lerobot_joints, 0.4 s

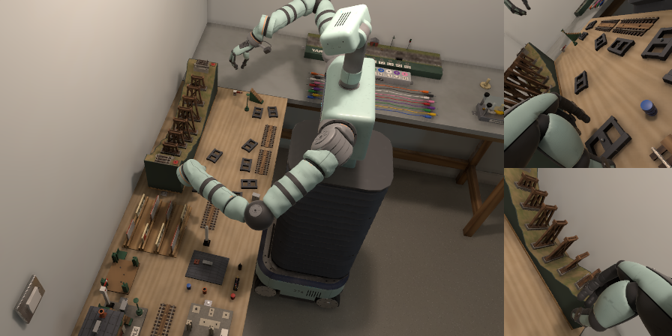R joints 60 91 -48 132 92 -72 69, 429 -259 233, 0 0 -100, 97 25 0, 10, tips 13 28 105, 18 51 105, 4 51 105. L joints 45 54 -45 87 120 -77 -39, 474 211 36, 0 0 -100, -5 100 0, 38, tips 13 -4 105, 13 -74 106, 5 -36 63. Torso joints 296. Base. Camera 194 1234 1394, 6 -64 -76, -98 -17 7
{"right_j1.pos": 60.1, "right_j2.pos": 91.2, "right_j3.pos": -48.4, "right_j4.pos": 131.6, "right_j5.pos": 91.7, "right_j6.pos": -72.3, "right_j7.pos": 69.2, "right_grip.pos": 13, "right_thumb_x.pos": 12.7, "right_thumb_y.pos": 27.7, "right_thumb_z.pos": 104.6, "right_index_x.pos": 18.1, "right_index_y.pos": 50.9, "right_index_z.pos": 105.4, "right_middle_x.pos": 3.7, "right_middle_y.pos": 50.5, "right_middle_z.pos": 104.9, "left_j1.pos": 44.6, "left_j2.pos": 54.5, "left_j3.pos": -45.5, "left_j4.pos": 87.4, "left_j5.pos": 119.7, "left_j6.pos": -77.0, "left_j7.pos": -39.2, "left_grip.pos": 48, "left_thumb_x.pos": 12.7, "left_thumb_y.pos": -4.1, "left_thumb_z.pos": 104.7, "left_index_x.pos": 13.1, "left_index_y.pos": -74.0, "left_index_z.pos": 105.7, "left_middle_x.pos": 5.3, "left_middle_y.pos": -36.4, "left_middle_z.pos": 62.6, "t1.pos": 295.8, "forward.pos": 0.0, "left.pos": 0.0, "turn_left.pos": 0.0}

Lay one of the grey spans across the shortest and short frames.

{"right_j1.pos": 60.1, "right_j2.pos": 91.2, "right_j3.pos": -48.4, "right_j4.pos": 131.6, "right_j5.pos": 91.7, "right_j6.pos": -72.3, "right_j7.pos": 69.2, "right_grip.pos": 13, "right_thumb_x.pos": 12.7, "right_thumb_y.pos": 27.1, "right_thumb_z.pos": 104.8, "right_index_x.pos": 17.7, "right_index_y.pos": 50.7, "right_index_z.pos": 105.0, "right_middle_x.pos": 3.7, "right_middle_y.pos": 50.7, "right_middle_z.pos": 105.0, "left_j1.pos": 43.6, "left_j2.pos": 52.8, "left_j3.pos": -45.8, "left_j4.pos": 85.7, "left_j5.pos": 118.3, "left_j6.pos": -76.0, "left_j7.pos": -40.9, "left_grip.pos": 39, "left_thumb_x.pos": 12.7, "left_thumb_y.pos": -9.1, "left_thumb_z.pos": 104.7, "left_index_x.pos": 13.1, "left_index_y.pos": -69.2, "left_index_z.pos": 105.7, "left_middle_x.pos": 5.3, "left_middle_y.pos": -36.4, "left_middle_z.pos": 62.7, "t1.pos": 295.8, "forward.pos": 0.0, "left.pos": 0.1, "turn_left.pos": 0.0}
